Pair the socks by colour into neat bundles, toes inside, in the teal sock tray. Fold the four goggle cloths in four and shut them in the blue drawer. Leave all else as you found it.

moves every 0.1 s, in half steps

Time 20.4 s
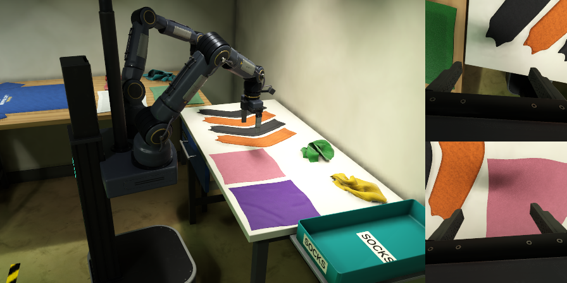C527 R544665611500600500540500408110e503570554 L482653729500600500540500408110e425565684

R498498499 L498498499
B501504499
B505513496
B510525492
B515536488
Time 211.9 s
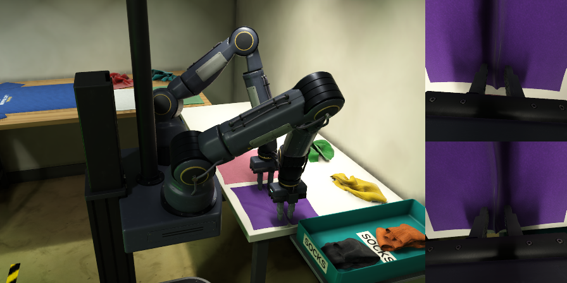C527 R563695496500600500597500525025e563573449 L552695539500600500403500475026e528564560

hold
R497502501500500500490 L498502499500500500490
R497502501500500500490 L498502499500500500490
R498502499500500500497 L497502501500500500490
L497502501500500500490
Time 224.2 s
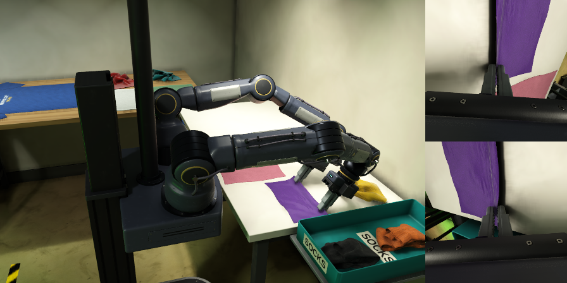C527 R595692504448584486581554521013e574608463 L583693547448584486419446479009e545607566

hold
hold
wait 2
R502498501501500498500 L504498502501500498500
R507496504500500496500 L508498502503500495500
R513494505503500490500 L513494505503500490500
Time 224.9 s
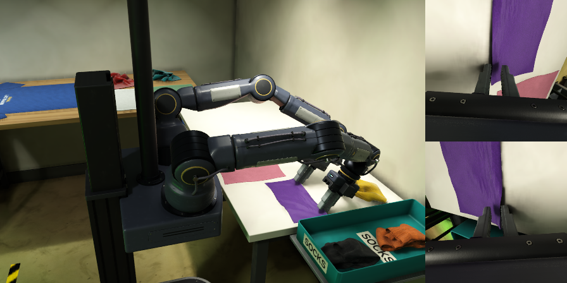C527 R596692504450585487583552521016e574608464 L585692548450585487417448478016e545607566

R518492505505500487507 L517490507502500488507
R516486504505500482500 L516486504503500481500
R512480504504500480519 L512480502505500478519
R511470501506500476500e495456472 L510470503506500476500
R508466502506500476515e491452470 L507466504506500476516
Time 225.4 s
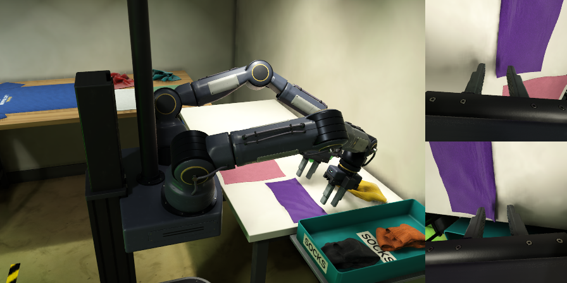C527 R601687505467594491591534524040e573598459 L589687549467594491409466476040e542595568

R502470501504500480500e490458476 L502470501506500481500
R499476502503500486500 L499476502505500487500
R500486500 L500486500502500492500
hold
hold
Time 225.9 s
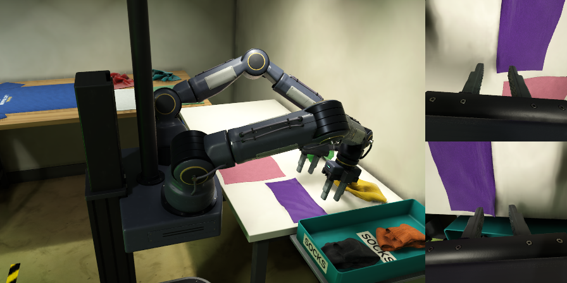C527 R601683505475597493593526524040e571591455 L590683549475597494406475475040e539585569

hold
B500501500
B503509500
B507523500
B510537500
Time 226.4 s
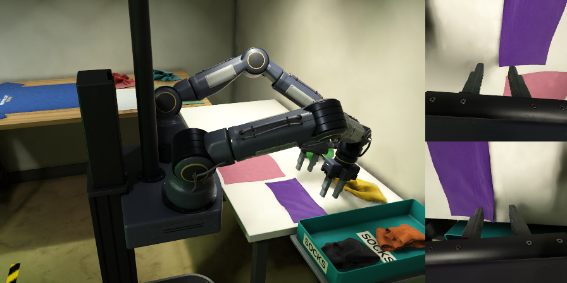C527 R601683512475596494593526524040e571591460 L590683556475597494406475475040e539585574

B512544500
B512545500
B511538500
B507525499
hold
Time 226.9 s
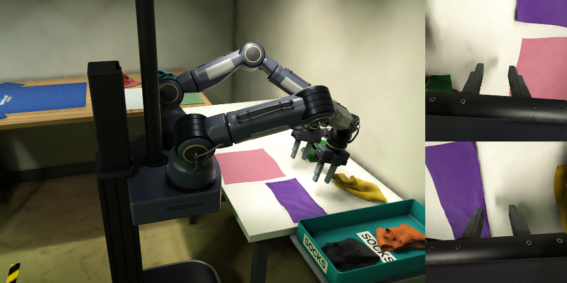C527 R601683533475596493593526524040e571591482 L589683576475597493406474476040e538585596

hold
hold
hold
hold
hold
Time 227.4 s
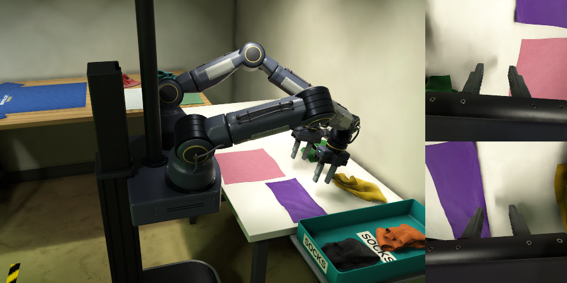C527 R601683532475596493593526524040e571591482 L589683576475597494406474476040e538585596

hold
R495498502 L495498502
R483498511501500498500 L483498511501500498500
R469496524502500496500 L469496524500500496500
R450494537501500494500 L450494537501500494500
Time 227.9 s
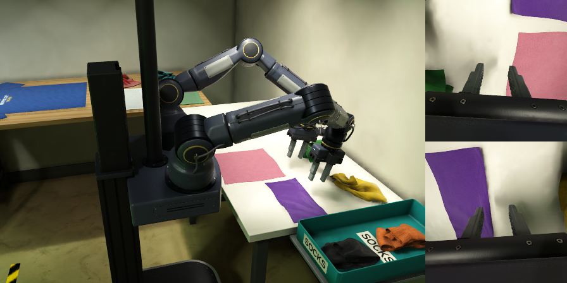C527 R596683536476597494594524524040e570589482 L585683579477597494406477476040e536582599

R434494546502500492500 L434494546501500494500
R426494549502500492500 L426494549502500492500
R428496545502500492500 L425494546502500492500
R429496543503500490500 L426496544502500492500
R424498543503500490500 L424496543502500492500
